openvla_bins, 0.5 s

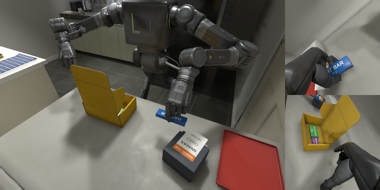R -348 -131 766, 3 79 61, 40 55 -73, 71, tips 15 -12 123, 15 106 124, 7 44 74, -10 40 66, -22 39 60. L 109 78 553, -1 83 56, 49 -48 73, 19, tips 15 -23 124, 15 -69 125, 7 -45 62, -10 -43 56, -22 -42 51. Base. Camera 537, -3 -79 -62

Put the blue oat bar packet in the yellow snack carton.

127 128 128 128 128 128 189 128 128 128 128 128 128 128 128 128 128 128 128 128 128 128 63 90 180 120 122 127 10 128 128 128 128 128 128 128 128 128 128 128 128 128 128 128 128 128 128
